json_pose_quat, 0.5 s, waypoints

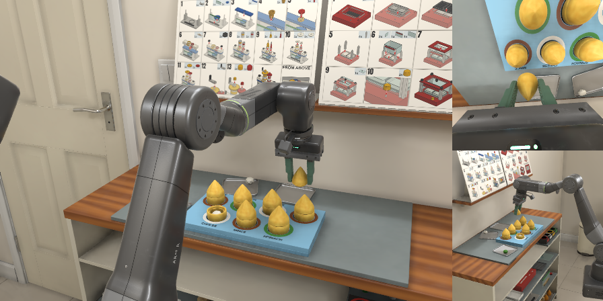R 655 -242 946, 20 -4 -98, 21 98 0, 40. Base. Camera -307 -278 1385, 91 22 -35, 22 -98 -4
{"arm": {"position": [0.655, -0.242, 0.946], "rotation": [0.103, 0.104, 0.989, -0.012], "gripper": 0.040}, "base": [0.000, 0.000, 0.000]}

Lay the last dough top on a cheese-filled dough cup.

{"arm": {"position": [0.616, -0.128, 0.962], "rotation": [0.101, 0.104, 0.989, -0.011], "gripper": 0.038}}
